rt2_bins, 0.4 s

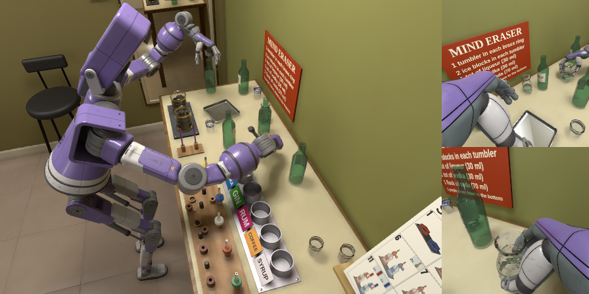R 669 -115 63, -14 57 -81, 97 24 0, 45, tips 16 17 125, 20 77 125, 3 76 125, -12 69 121. L 521 312 271, -12 -39 -91, -95 31 0, 74, tips 15 -2 124, 23 -91 126, 7 -91 126, -10 -40 66. Base. Camera 281 -986 956, 15 71 -69, 97 -25 -4

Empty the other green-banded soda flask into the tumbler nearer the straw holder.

0 128 128 121 129 129 128 129 126 99 136 128 147 132 127 139 131 128 130 128 128 128 128 128 128 128 59 128 128 128 128 128 128 128 128 128 128 128 128 128 128 128
